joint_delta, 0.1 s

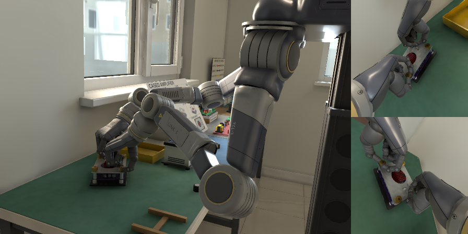R joints 2 59 -71 55 75 -47 -30, 554 128 37, 3 11 -99, 35 93 11, 0, tips 16 42 103, 20 51 105, 7 45 63, -10 43 56, -22 42 51. L joints 71 29 -90 112 11 -78 32, 456 196 42, 0 0 -100, -100 -5 0, 0, tips 11 -37 107, 26 -54 108, 7 -44 71, -10 -41 63, -21 -40 57. Torso joints 538. Base. Camera 6 882 386, 38 -90 -21, -92 -40 5

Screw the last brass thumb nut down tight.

R495493496484498502490500t502504500i501494499m500499500r500500500l500500501 L495503507496503501499502t496503500i503495501m500500500r500500499l500500500 T499 B500500500
